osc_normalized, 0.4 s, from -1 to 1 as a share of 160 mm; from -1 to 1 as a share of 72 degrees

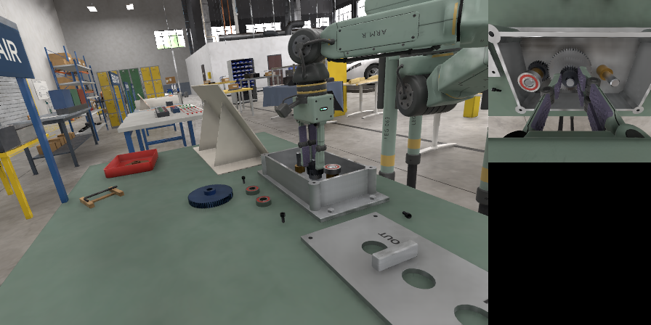R 567 -116 933, 0 0 -100, -38 -93 0, 28. Base. Camera 1070 247 1139, -60 -74 -30, -75 65 -12

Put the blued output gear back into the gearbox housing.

[0.000, -0.001, -0.007, 0.000, 0.000, 0.000, 0.25, 0.000, 0.000, 0.000]
